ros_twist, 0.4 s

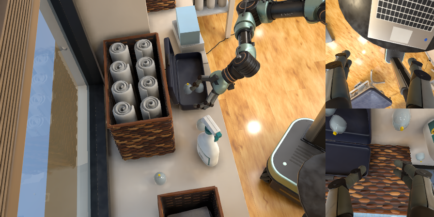R 494 -514 154, 51 -54 -67, 65 75 -10, 63, tips 0 -41 145, 12 40 147, -12 40 147. L 411 361 348, 0 0 -100, 0 -100 0, 126, tips 0 75 145, 12 -74 147, -12 -74 147. Camera 1088 -120 1207, -38 -37 -84, -61 79 -8

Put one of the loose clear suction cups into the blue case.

right_twist: {linear: {x: 0.030, y: 0.052, z: -0.024}, angular: {x: 0.39, y: 0.48, z: 0.36}}
right_gripper: {position: 0.063}
right_thumb: {thumb_x: 0.000, thumb_y: 0.000, thumb_z: 0.000}
right_index: {index_x: 0.000, index_y: 0.000, index_z: 0.000}
right_middle: {middle_x: 0.000, middle_y: 0.000, middle_z: 0.000}
left_twist: {linear: {x: 0.000, y: 0.000, z: 0.000}, angular: {x: 0.00, y: 0.00, z: 0.00}}
left_gripper: {position: 0.126}
left_thumb: {thumb_x: 0.000, thumb_y: 0.000, thumb_z: 0.000}
left_index: {index_x: 0.000, index_y: 0.000, index_z: 0.000}
left_middle: {middle_x: 0.000, middle_y: 0.000, middle_z: 0.000}
